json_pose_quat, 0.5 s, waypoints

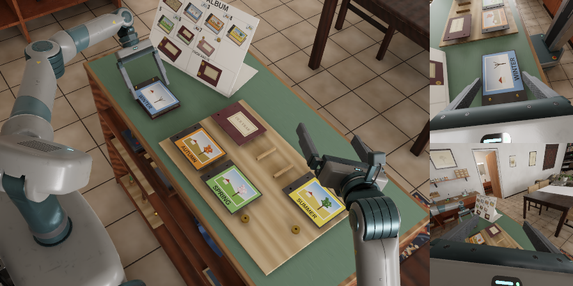R 643 -138 408, 52 80 -29, 76 -59 -28, 128. L 584 562 36, -3 -65 -76, -100 5 -1, 119. Camera 43 -453 1159, 40 47 -78, 79 -62 3
{"right": {"position": [0.643, -0.138, 0.408], "rotation": [0.360, -0.754, -0.274, -0.476], "gripper": 0.128}, "left": {"position": [0.584, 0.562, 0.036], "rotation": [0.248, 0.644, -0.682, 0.243], "gripper": 0.119}}

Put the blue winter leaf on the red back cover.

{"left": {"position": [0.585, 0.561, 0.022], "gripper": 0.109}}
